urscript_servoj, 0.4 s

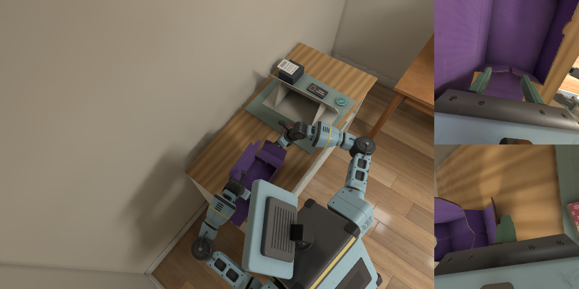R joints 101 71 -64 105 91 -62 26, 571 -343 63, 44 38 -81, 17 -92 -35, 0. L joints 123 15 -81 94 89 -90 -1, 501 -13 77, 5 -15 -99, -98 -18 -2, 64. Torso joints 319. Base. Camera 122 207 1562, 41 -20 -89, -68 -72 -16
servoj([1.7629, 1.2441, -1.1127, 1.8335, 1.5854, -1.0766, 0.4533]) # right
rq_move(255) # right
servoj([2.1389, 0.2659, -1.4197, 1.6487, 1.5604, -1.5663, -0.0094]) # left
rq_move(108) # left
set_torso([0.319])
set_base([0.000, 0.000, 0.0000])

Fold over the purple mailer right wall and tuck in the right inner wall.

servoj([1.8371, 1.2007, -1.1150, 2.0094, 1.3289, -1.1713, 0.6823]) # right
rq_move(254) # right
servoj([2.1209, 0.2645, -1.4340, 1.6342, 1.5578, -1.5622, -0.0200]) # left
rq_move(104) # left
